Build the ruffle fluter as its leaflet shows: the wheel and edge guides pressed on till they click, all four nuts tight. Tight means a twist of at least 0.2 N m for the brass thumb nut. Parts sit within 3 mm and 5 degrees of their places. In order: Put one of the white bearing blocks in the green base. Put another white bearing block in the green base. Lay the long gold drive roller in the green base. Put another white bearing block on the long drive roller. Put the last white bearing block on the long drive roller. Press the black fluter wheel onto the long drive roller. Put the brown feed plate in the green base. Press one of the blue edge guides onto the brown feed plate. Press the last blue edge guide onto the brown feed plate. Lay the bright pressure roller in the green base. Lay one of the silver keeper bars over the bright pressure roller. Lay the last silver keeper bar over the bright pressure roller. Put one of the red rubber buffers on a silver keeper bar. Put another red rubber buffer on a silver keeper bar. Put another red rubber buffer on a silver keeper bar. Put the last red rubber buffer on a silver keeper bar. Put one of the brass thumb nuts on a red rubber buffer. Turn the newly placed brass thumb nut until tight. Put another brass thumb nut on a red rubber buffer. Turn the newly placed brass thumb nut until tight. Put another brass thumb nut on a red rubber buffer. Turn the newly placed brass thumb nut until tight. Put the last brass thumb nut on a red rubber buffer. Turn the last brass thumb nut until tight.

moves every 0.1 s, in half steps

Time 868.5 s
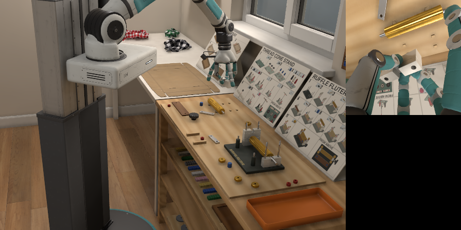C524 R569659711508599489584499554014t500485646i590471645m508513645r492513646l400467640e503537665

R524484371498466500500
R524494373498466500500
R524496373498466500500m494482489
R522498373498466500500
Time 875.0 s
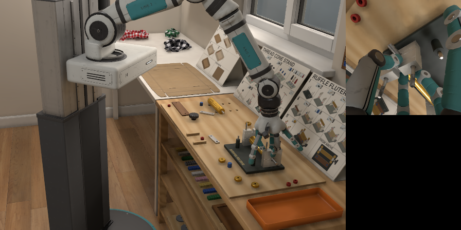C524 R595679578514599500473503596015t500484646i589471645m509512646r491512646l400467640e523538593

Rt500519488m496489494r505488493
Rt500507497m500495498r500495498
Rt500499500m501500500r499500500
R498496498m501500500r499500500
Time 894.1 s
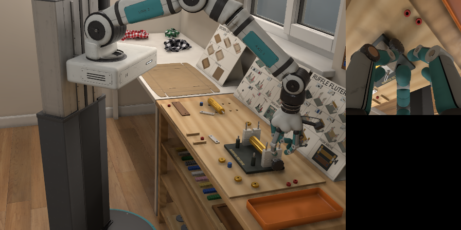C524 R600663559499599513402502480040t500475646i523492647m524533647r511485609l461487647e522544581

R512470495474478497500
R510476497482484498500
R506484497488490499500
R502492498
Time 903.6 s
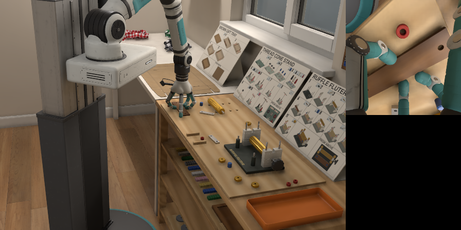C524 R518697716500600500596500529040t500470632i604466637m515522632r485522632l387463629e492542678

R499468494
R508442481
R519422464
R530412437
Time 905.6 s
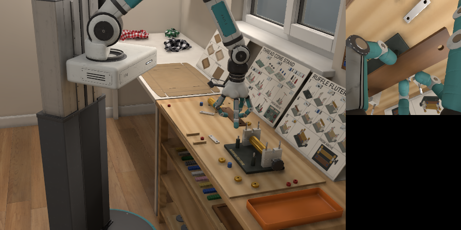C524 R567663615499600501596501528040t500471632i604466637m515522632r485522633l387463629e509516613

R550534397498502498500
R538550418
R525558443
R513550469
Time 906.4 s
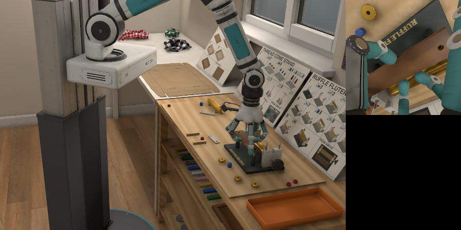C524 R577678596500600500596500527040t500471632i604466637m515522632r485522633l387463629e520530602

hold
hold
R496498500
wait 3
R498500500
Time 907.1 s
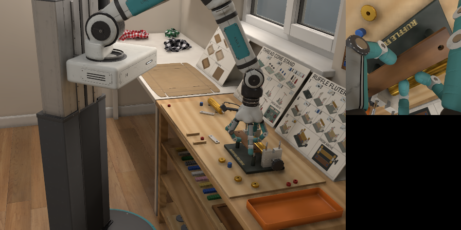C524 R577678596500600500596500527040t500471632i604466637m515522632r485522633l387463629e520530602

R496502500500500498500
R496502500500500496500
R498502500500500496500
R498506500
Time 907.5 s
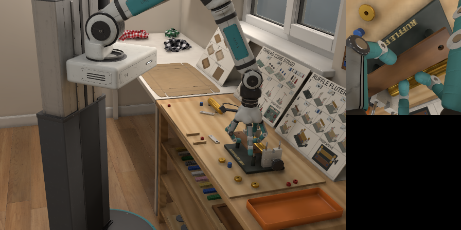C524 R577679596502600499596498527040t500471632i604466637m515522632r485522633l387463629e520530603

R498508500
R498508500
R498506498
R498502498
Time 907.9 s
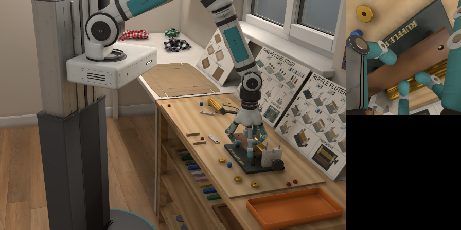C524 R577681596502600499596498527040t500471632i604466637m515522632r485522633l387463629e521532603

R498500498
hold
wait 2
R498504500
R498510500
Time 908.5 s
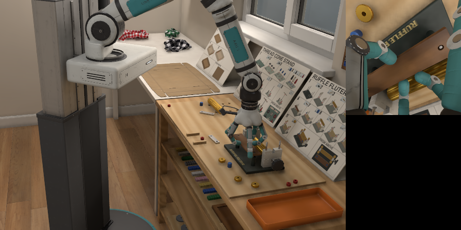C524 R577681596502600499596498527040t500471632i604466637m515522632r485522633l387463629e521532602

R498510500
R498506498
R498502498
R498502498
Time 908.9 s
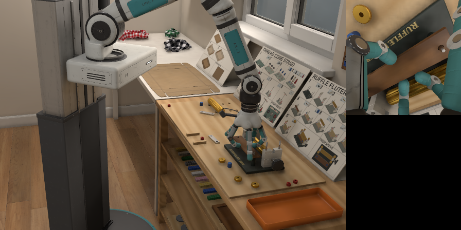C524 R577684596502600499596498527040t500471632i604466637m515522632r485522633l387463629e522534602

hold
hold
hold
Rt500504498m499497498r501496498
Rt500501500i501500500m500499500r500499500
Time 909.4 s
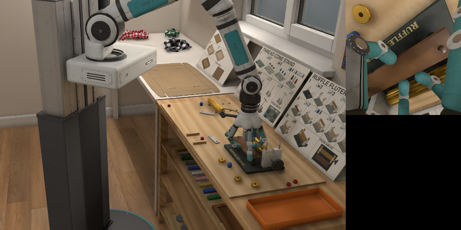C524 R577684596502600499596498527040t500470632i604466637m515522632r485522633l387463629e522534602

Rt500499500m500501500r500501500
R498496500m501501500r499501500
R498488500t500499500i500500501m501501500r499501500
R496478498t500498500m501501500r499501500
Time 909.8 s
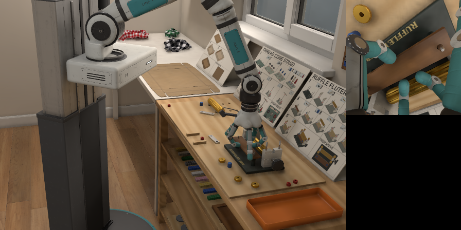C524 R577682596502600499596498527042t500469632i605466636m516524633r484523633l387463629e522533602

R496460498t500497501i502499498m503504501r497504501
R498450498i505498496
R498456500t500499501i507497494m503502501l500501500
R498470500t500500501r498501501
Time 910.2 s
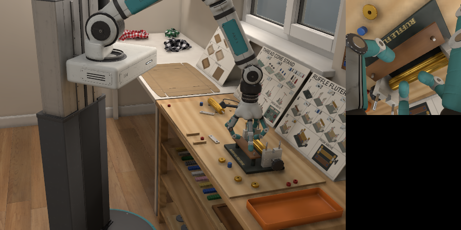C524 R576674596502600499596498527050t500467634i608465634m519527634r482527634l387463629e518527603

hold
R498494498i503499497r499500500
hold
Ri502500498
R498496500t500502499m499499499r501499499
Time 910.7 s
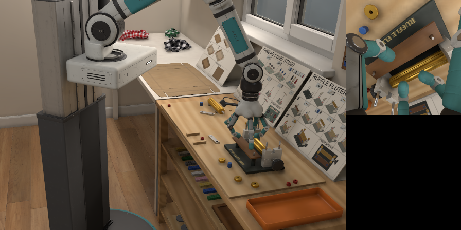C524 R576673596502600499596498527050t500467634i610464632m519526634r480527634l387464629e517526603

R497484506500504500500t500505499m497496499r503496499
R492470519500508500500t500505499i503499497r503496499
R484458544500516500500t500503499
R481452568500526500500r502498500
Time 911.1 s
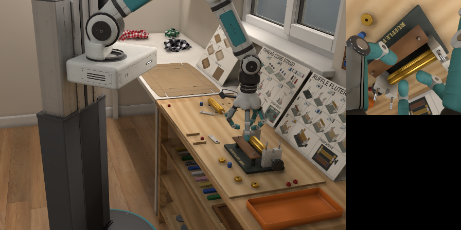C524 R574666603502600499598498518040t500472633i610464632m517523633r483523633l387464629e514522606

R475466593500534500500m499499500
R471486609502542500500t500501500r500499500
R467496620502546500500i504499496
R466498622502546500500
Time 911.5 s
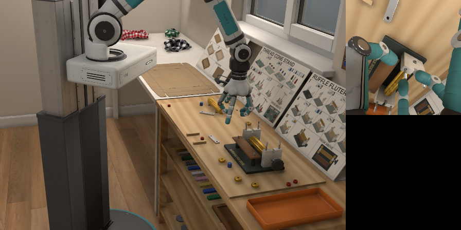C524 R569663628502600498599498486038t500473633i611464631m516522633r484522633l387464629e509517618

R466500620502546502500
R466498620502546502500
R467498620502546500500
R468498622502546500500
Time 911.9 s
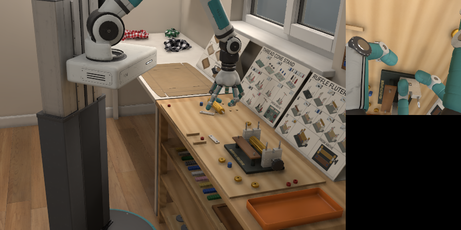C524 R562663654501600498588498453038t500473633i611464631m516522633r484522633l387464629e506517632

R466498622502546500500
R466498620502546500500
R467498620504546500500
R467500620504548500500
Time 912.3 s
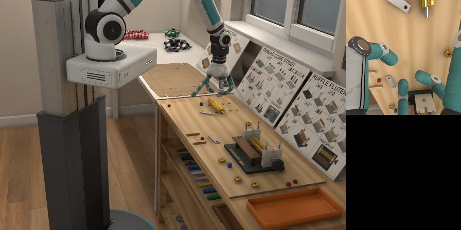C524 R555663681501600499566499425038t500473633i611464631m516522633r484522633l387464629e502519646

R466512620502548500500
R466526620502546500500
R468546622502546500500
R469562618504544500500
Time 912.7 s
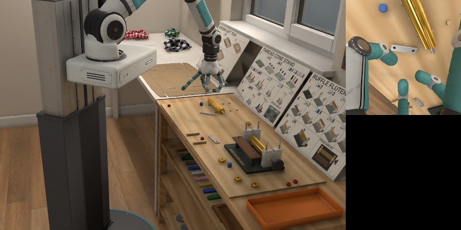C524 R548671708500600499536499407038t500473633i611464631m516522633r484522633l387464629e500528661

R470570605504540500500
R475566589502534500500
R482550562502524500500
R490530537502516500500
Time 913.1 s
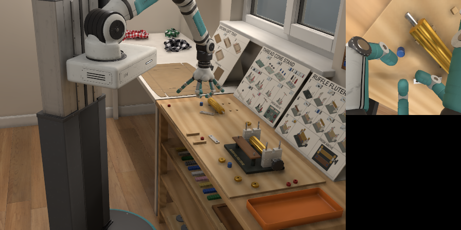C524 R543684725500600499514499401038t500473633i611464631m516522633r484522633l387464629e499544673

R495512515
R498502502
R500498498
hold
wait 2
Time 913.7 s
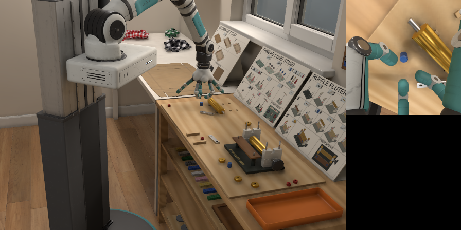C524 R543685727500600500513500401038t500473633i611464631m516522633r484522633l387464629e499546674

R500498498
hold
R500498496
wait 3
R498506500t500503500i502499498m498497500r503497500
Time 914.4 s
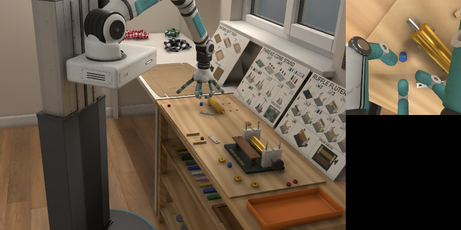C524 R543685726500600500513500401038t500473633i611464631m516522633r484522633l387464629e499546674

R498518500t500505500m497496500r504496500
R498532498m497496500r503496500
R498540498t500504500m497496500r503495500
R498534498502500500500t500504500m497496500r503495500
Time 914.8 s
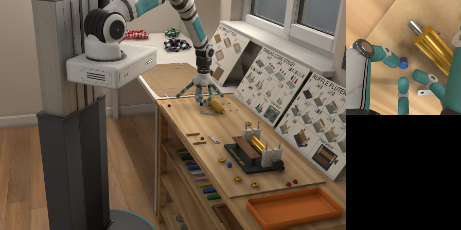C524 R543691726500600500513500401027t500478632i612464630m513518633r487517633l387464629e500551676

R498522498t500504500m497496500r503496500
R500510498t500504500m497496499r504495499
Rt500505500m497496499r504495499
Rt500505500m497496500
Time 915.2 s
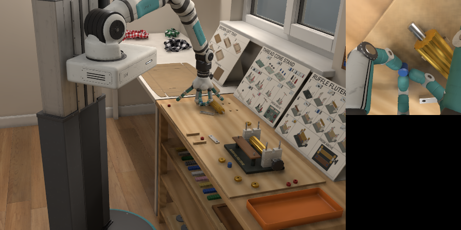C524 R543695726500600500513500401015t500483633i612464630m509513632r491512633l387464629e501553676

Rt500505500m497496500r503496500
Rt500501499m500500499r500499499l501500501
R498498498t500506494i499500500m497496495r504495495l503501503
Rt500512489i497501503m493491491r507490490l506502505
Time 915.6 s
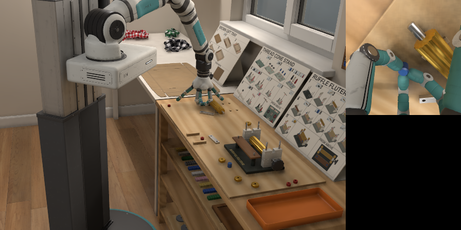C524 R543695726500600500513500401012t500485632i611464631m508512632r492510633l388464629e501553676

Rt500515487i494502505m491488489r509488488l506502505
R498496498t500514489i494502505m492489490l506502505
R498484498i494502504l506502505
R500468498i495502504l506502505
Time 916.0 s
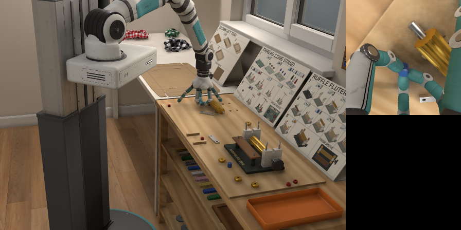C524 R543694726500600500513500401010t500487631i603466637m508511631r493510632l395466636e500552676

R501444490i495501503r508488489l506502504
R503424474500498500500i495502503l507502504
R511414449500496500500i497501502l507502504
R517414426500494500500i496501502l507502504
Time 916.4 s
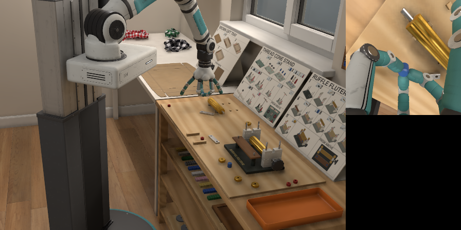C524 R544679721500600501514501401010t500487631i598468641m508511631r493510632l403469641e499539670

R523420401500490500500i496501502l507502504
R527428385498488500500
R528452379498488500500i497501502l504501502
R528474379498488500500i496501502
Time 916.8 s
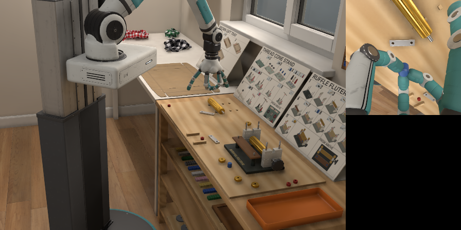C524 R550664697501600501522501403010t500487631i594469643m508511631r493510632l410471645e499523655

R528490379498488500500
R528496379498488500500i499501500
R526498379498488500500i499501500
R526498379498488500500
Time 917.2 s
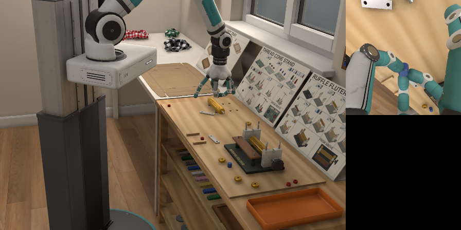C524 R556663671500600501531501405010t500487631i590471645m508511631r493510632l411471645e503518642

R526498379498488500500
R527498381500488500500
R526498379500488500500
R526498379498488498500
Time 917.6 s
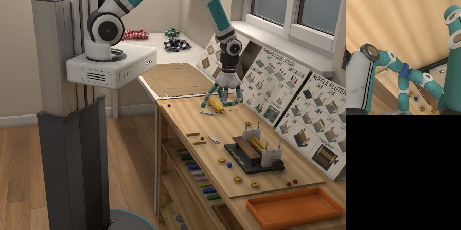C524 R563663644500600501540501408010t500487631i590471645m508511631r493510632l411471645e507516628

R527498381498488498500
R527500383498488500500
R524512395498490500500
R518526414498492500500
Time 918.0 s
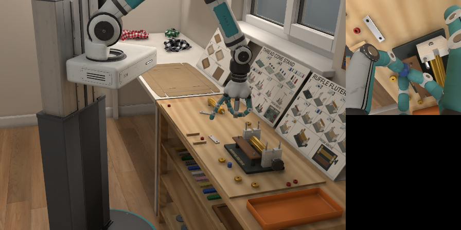C524 R569665619500600501548501412010t500487631i590471645m508511631r493510632l411471645e511518615

R510542443498494498500
R507552467500496498500
R501544486
R500528496
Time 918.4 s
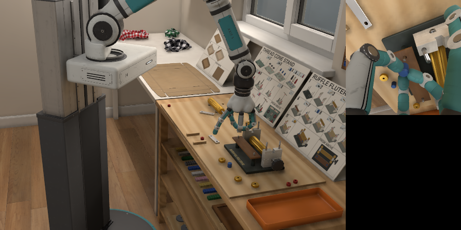C524 R571675611500600501551501414010t500487631i590471645m508511631r493510632l411471645e517525610

hold
R496502498
R498498498
hold
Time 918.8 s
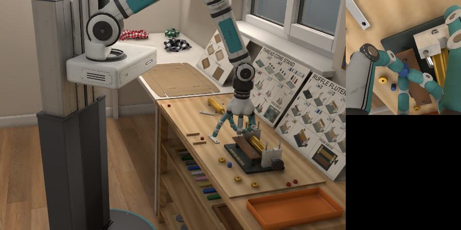C524 R571676611500600501551500414010t500487631i590471645m508511631r493510632l411471645e518526610

hold
R498500500498500500500
R500502500498500502500
R500504500
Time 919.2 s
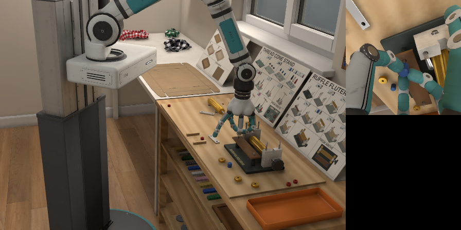C524 R571677611499600500551500414010t500487631i590471645m508511631r493510632l411471645e518527611

R500504498498498502500
R500506498
R498508500500500500500
R496508500
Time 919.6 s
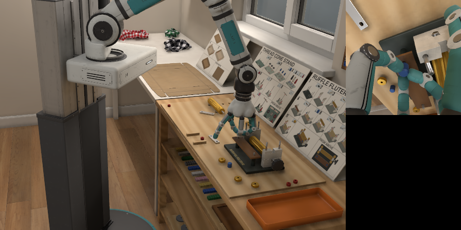C524 R571679611498600499551500414010t500487631i590471645m508511631r493510632l411471645e519529611

R498506498
R498504498
R498502500
hold
hold
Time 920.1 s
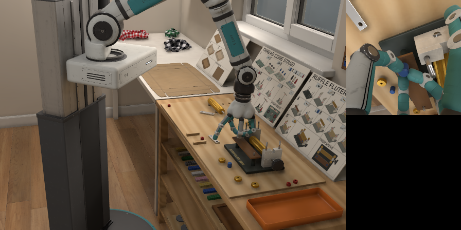C524 R571680611498600499551500414010t500487631i590471645m508511631r493510632l411471645e520529611

R498506500
R498512500
R498512500t500513490i499500500m491489490r509487488
R498512500
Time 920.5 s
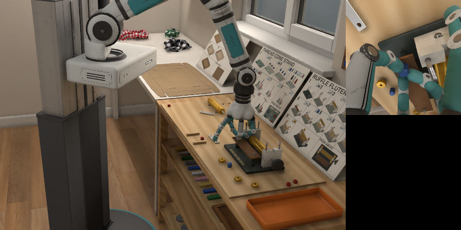C524 R571681611499600499551500414010t500487631i589471645m508511631r493510631l411471645e521530611

R498514500
R498516500
R498516500t500514489m492489491r509488490
R498514500
R498510500
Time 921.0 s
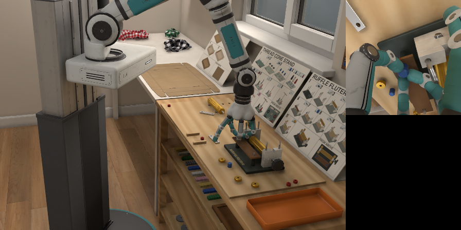C524 R571682610499600499551500414010t500486631i589471645m508511630r493510631l411471645e521531611

R498504500
R498498500
R498494500
R498494500
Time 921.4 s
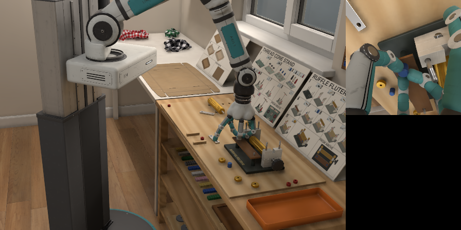C524 R571681611498600499551500414010t500487631i589471645m507511631r493510632l411471645e521531611

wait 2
Rt500507495m496494495r505493495
Rt500500499m500499500r500499500
Rt500499500m500501500r500501500
Rm500501500
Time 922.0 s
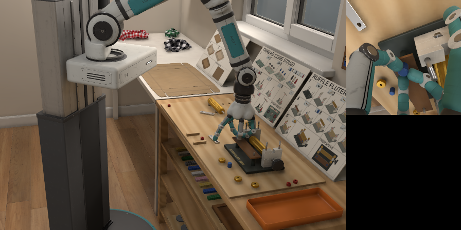C524 R571681611498600499551500414013t500485632i589471645m508512632r492511633l411471645e520530611

Rt500500499m500501499r500501499
R498496500t500499499i502499499m501501499r499501499l498500499
R498480498t500496499i503499499m503503499r497504499l497499499
R498458498
R498430498t500498500i506498497l494498496
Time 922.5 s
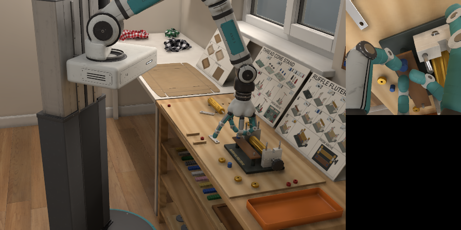C524 R572677611499600499551500414020t500482631i591470644m510515631r490515632l408470644e518527611

R496412498t500499501i512496493m501501501l489496493
R498422498i515495490l487496492
R496448498i514495490r500500501l487496491
R498474500i510497493l491497492
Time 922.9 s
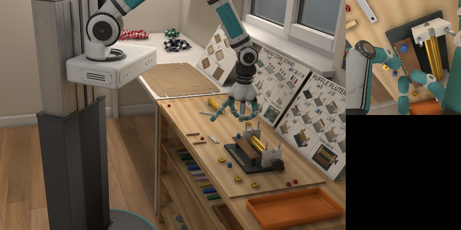C524 R571661611499600499551500414023t500481632i606465635m511516632r489516632l394466635e510517611

Ri506498495
Rl496499496
Ri502499498
R498498498l495498495
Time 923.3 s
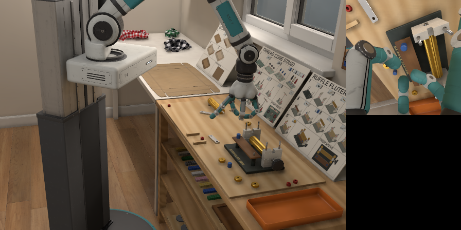C524 R571660611498600499551500414023t500481632i610464632m511516632r489516633l392465634e510517611

Ri503499497
Rt500497503m502502503r498502502
Rt500483512m509511510r489514512
Rt500461517m525535518r474535517l498500498
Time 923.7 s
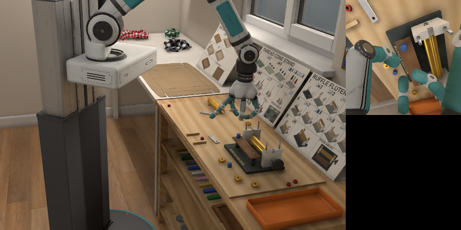C524 R571660611498600499551500414032t500475637i611464630m514519636r486519637l392465633e510517611

Rt500441511m534547512r466547511
Rt500450502m531543503r470542502
Rt500469496r482525496l497499497
Rt500488497m509512496r492511496
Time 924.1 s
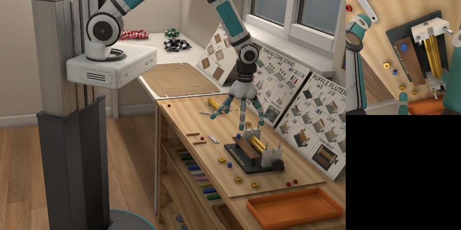C524 R571660611498600499551500414155t500414648i611464631m550569648r450569648l394466635e510517611

Rm503504498r497504498
hold
R498498496500498500500t500509500m498498500r502497500l493498494
R495498494500494500500t500513500m496495500r505494500
